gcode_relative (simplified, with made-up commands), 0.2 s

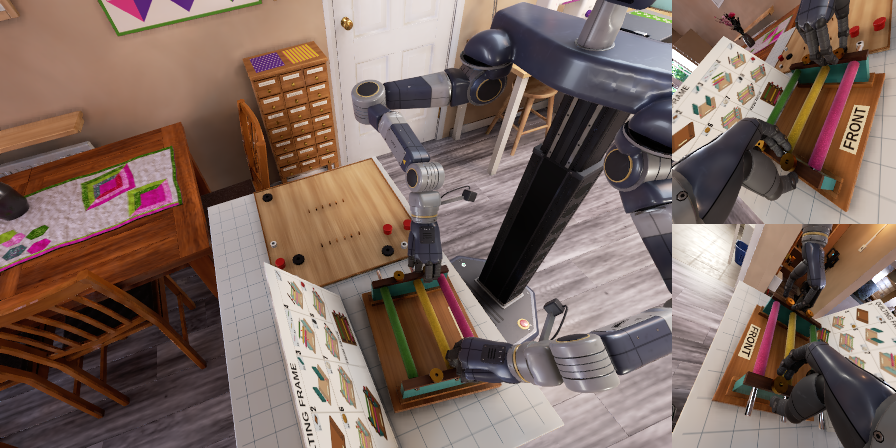R 442 56 980, 0 -1 -100, 53 85 -1, 32, tips 15 24 124, 24 70 125, 7 71 125, -10 40 66, -22 39 59. L 518 290 980, 0 1 -100, -58 81 1, 32, tips 15 -23 124, 24 -71 125, 6 -70 125, -10 -40 66, -21 -39 60. Base. Camera 805 379 1715, -25 -60 -76, -87 49 -10

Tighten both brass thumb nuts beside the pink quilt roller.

T1 G91 G1 X0.0 Y0.0 Z0.0 A0.1 B-0.1 C15.5 S31.4
T2 G91 G1 X-0.3 Y-0.2 Z0.4 A0.1 B-0.2 C15.6 S31.9
